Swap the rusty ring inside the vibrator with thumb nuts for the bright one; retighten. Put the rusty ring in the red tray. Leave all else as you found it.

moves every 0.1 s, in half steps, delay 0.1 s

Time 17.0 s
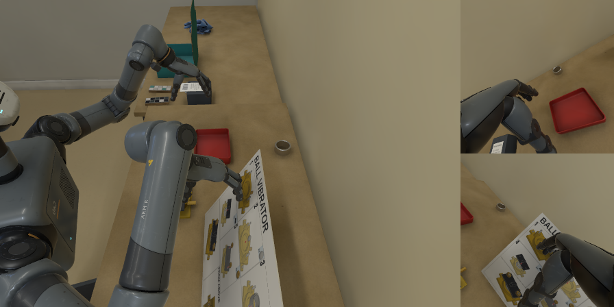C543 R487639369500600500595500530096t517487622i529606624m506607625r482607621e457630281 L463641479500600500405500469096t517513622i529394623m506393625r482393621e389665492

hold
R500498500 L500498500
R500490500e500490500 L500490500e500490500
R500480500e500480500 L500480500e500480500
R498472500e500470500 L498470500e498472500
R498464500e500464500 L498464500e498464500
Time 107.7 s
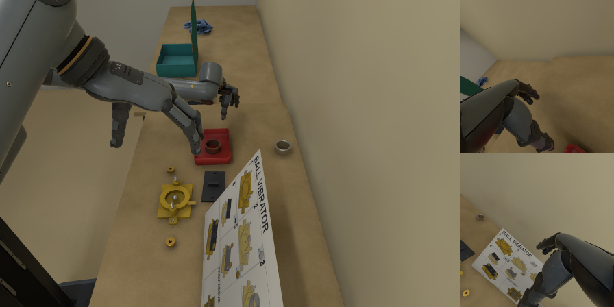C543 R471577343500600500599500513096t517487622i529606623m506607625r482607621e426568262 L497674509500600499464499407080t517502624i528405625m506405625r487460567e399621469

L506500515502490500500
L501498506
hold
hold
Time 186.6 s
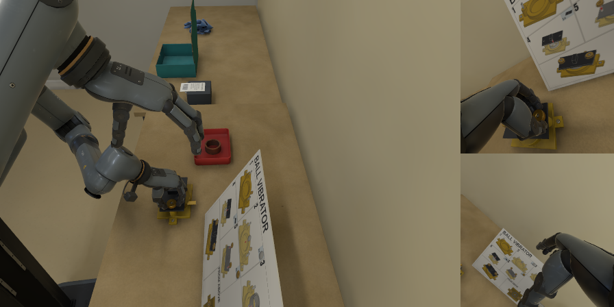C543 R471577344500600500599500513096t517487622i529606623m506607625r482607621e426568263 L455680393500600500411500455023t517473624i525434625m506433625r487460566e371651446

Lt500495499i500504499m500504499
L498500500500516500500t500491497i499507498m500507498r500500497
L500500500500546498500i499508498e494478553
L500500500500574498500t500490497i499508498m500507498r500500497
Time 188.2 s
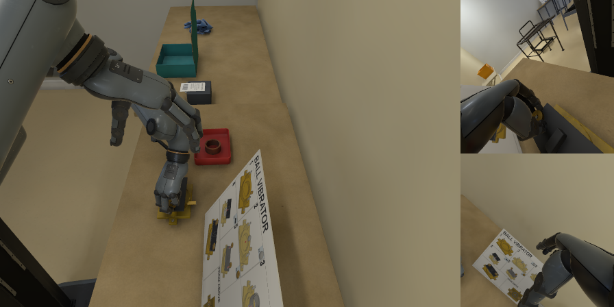C543 R470577344500600500599500513096t517487622i529606623m506607625r482607621e426568263 L455680395501600500546499589018t518472623i525439624m506436623r487458557e404612470

L501502490500596502500
L499502490500574502500t499488497i500503499m500503499
L499502488500542502500t499496499i500501500m500501500
L497502488500508500500t499501500i500499500m500499500
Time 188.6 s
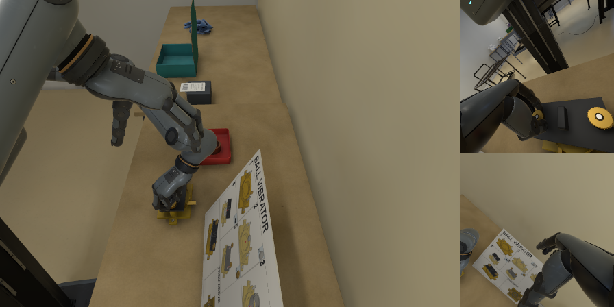C543 R470577344500600500599500513096t517487622i529606623m506607625r482607621e426568263 L455680395500600500585500553019t520473623i525439624m506437623r487458557e414611459

L497502488500468500500t499501500m500498500
L499502490500436500500t498501500i500498500m500497500e466504540
L497500494498412500500i500497500m500496500e448502558
L498500498498396500500t499500499i500496500m500496500
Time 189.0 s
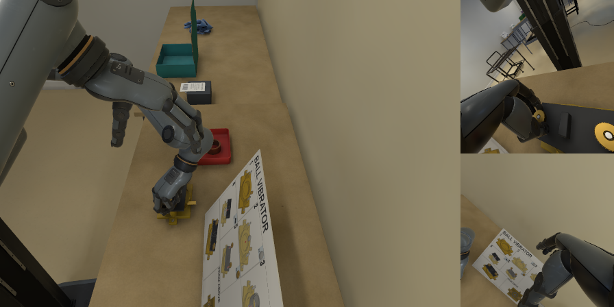C543 R471577343500600501599500513096t517487622i529606623m506607625r482607621e426568263 L455680394500600501556499583027t518479624i525436624m506434623r487458557e407612467

L498500498498390500500
L496498498498390500500
R498500500 L498496498498394500500e420524539
L500496498498396500500i500499500r500500501e417552517
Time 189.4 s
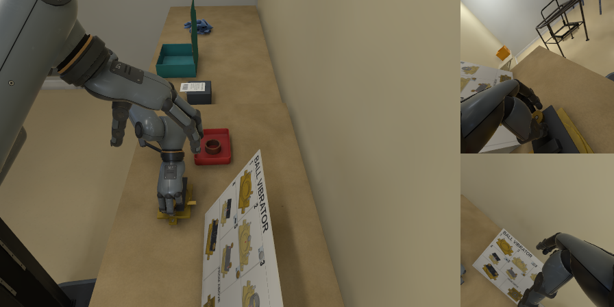C543 R470577344500600501599500513096t517487622i529606623m506607625r482607621e426568263 L455680394499600501468499595029t518478623i525434624m506431623r487458557e391614479

L502496498498396498500t499499501i500496501m500499501r500501505
L504496498498394496500t499500501m500498501
L504496498500392498500i500496500r500501505
R500500498 L502496500500390498500t499500500r500501505
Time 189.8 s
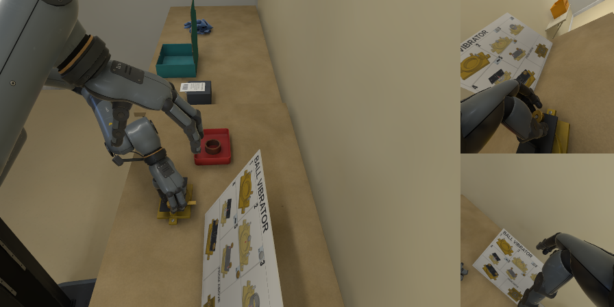C543 R470577344500600500599500513096t517487622i529606623m506607625r482607621e426568263 L455680394499600500415499553032t518478624i526430625m506430624r487459562e375631474

L502496502500388498500r500501505
L502498502500388500500t499497500i500501500m500501500
L502498502502400500500t500495500i500504500m500504500
L500500500502416500500t500495500
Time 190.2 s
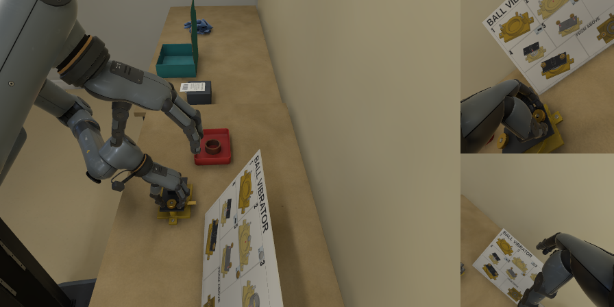C543 R470577344500600500599500513096t517487622i529606623m506607625r482607621e426568263 L455680394500600499405499469027t517475624i526431624m506431624r487460567e370648453

L500500500502448500500t500495500i500504500m500504500
L500500500502480500500t500496500i500504500m500504500
Lt500501500i500504500m500499500
Lt500496499i500501500m500501499
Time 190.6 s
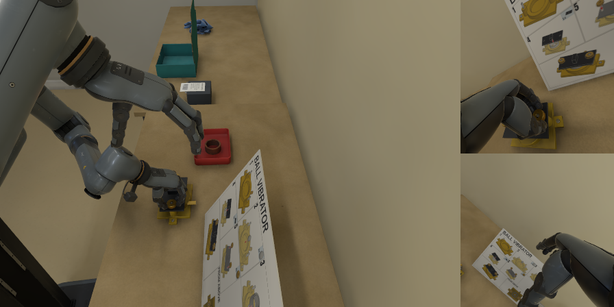C543 R470577344500600500599500513096t517487622i529606623m506607625r482607621e426568263 L455680393500600500411500455023t517473624i525434625m506433625r487460567e371651446

L498500500500502500500t501490497i500502499m500504498r500500498
L498500500500524500500t501488497i500503499m500506499r500500497
L500500500502556500500i500504499m500505499e495472563
L500498500500582498500t501489497i500505498m500505498r500500497
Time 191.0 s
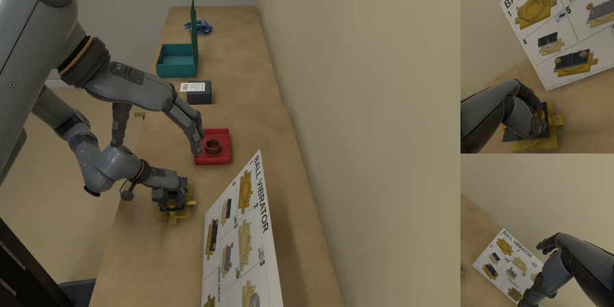C543 R470577343500600501599500513096t517487622i529606623m506607625r482607621e426568263 L455680393500600501402500482020t517471623i525434624m506434624r487460564e370649452

L500500500500600498500t501487497i500506499m500506498r500500497
L502500498500610498500t501486496m500507498e517424601
L502500496500612500500t501484495i499507498m500507497r500500497
L499502494498608500500
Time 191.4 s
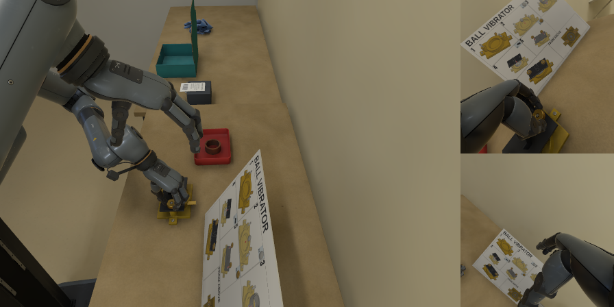C543 R470577344500600500599500513096t517487622i529606623m506607625r482607621e426568263 L455680394500600501419499559019t517471623i525436624m506435624r487460560e374633473

L499502494498604500500r500500497
L497502494498600502500i500504499m500506498r500499498
L497504494498600502500e579434502
L497504494498602502500
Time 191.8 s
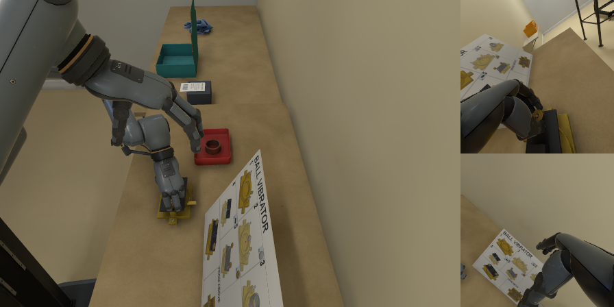C543 R470577344500600500599500513096t517487622i529606623m506607625r482607621e426568263 L455680395501600501472499596019t516472623i525436624m506435623r487459558e389614480

L497502492498608502500t503482495r500499499
L497502492498612502500
L497502490498612502500
L497502490500606502500
